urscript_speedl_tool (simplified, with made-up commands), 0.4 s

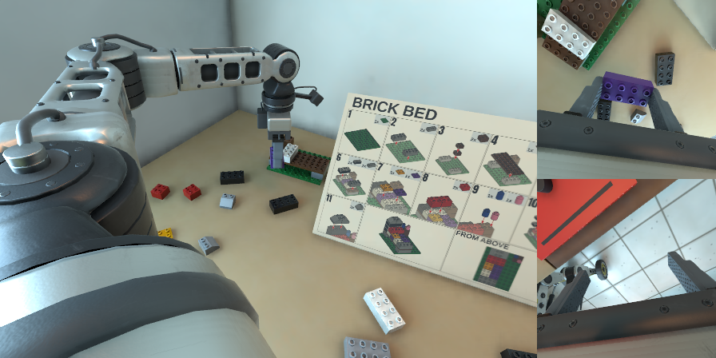R 583 286 -320, 0 100 0, 58 0 -81, 110. L 20 366 522, 0 100 -1, 3 -1 -100, 62. Base. Head 54 40. Camera 470, 0 65 76, 100 0 0

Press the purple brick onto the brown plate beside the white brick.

right: speedl(in_tool([0.000, 0.000, 0.000, 0.00, 0.00, 0.00]), a=5)
right: rq_move(0)
left: speedl(in_tool([0.145, -0.168, 0.017, 0.01, -0.01, 1.02]), a=5)
left: rq_move(133)
set_base([0.000, 0.000, 0.000])
set_head([0.00, 0.00])
